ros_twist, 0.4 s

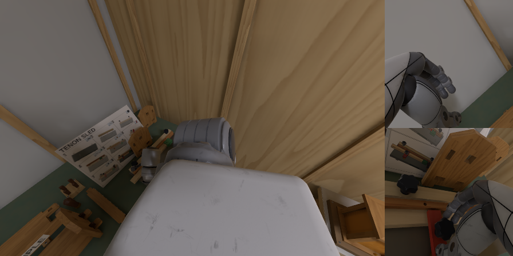R 358 -423 904, -1 0 -100, 57 -82 -1, 44, tips 14 20 134, 25 81 135, 7 81 135, -11 43 71. L 692 120 1202, 33 -23 -91, -75 52 -41, 32, tips 15 -27 134, 25 -75 135, 7 -74 135, -11 -75 131. Base. Head -81 46. Camera 67 -78 1589, 11 -69 -72, -99 -16 0

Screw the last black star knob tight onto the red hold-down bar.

right_twist: {linear: {x: 0.006, y: -0.005, z: -0.002}, angular: {x: 0.00, y: -0.01, z: 2.01}}
right_gripper: {position: 0.044}
right_thumb: {thumb_x: 0.000, thumb_y: 0.000, thumb_z: 0.000}
right_index: {index_x: 0.000, index_y: 0.000, index_z: 0.000}
right_middle: {middle_x: 0.000, middle_y: 0.000, middle_z: 0.000}
right_ring: {ring_x: 0.000, ring_y: 0.000, ring_z: 0.000}
left_twist: {linear: {x: 0.000, y: -0.003, z: 0.001}, angular: {x: 0.00, y: 0.00, z: 0.00}}
left_gripper: {position: 0.032}
left_thumb: {thumb_x: 0.000, thumb_y: 0.000, thumb_z: 0.000}
left_index: {index_x: 0.000, index_y: 0.000, index_z: 0.000}
left_middle: {middle_x: 0.000, middle_y: 0.000, middle_z: 0.000}
left_ring: {ring_x: 0.000, ring_y: 0.000, ring_z: 0.000}
cmd_vel: {linear: {x: 0.000, y: 0.000}, angular: {z: 0.000}}
head: {pan: 0.00, tilt: 0.00}
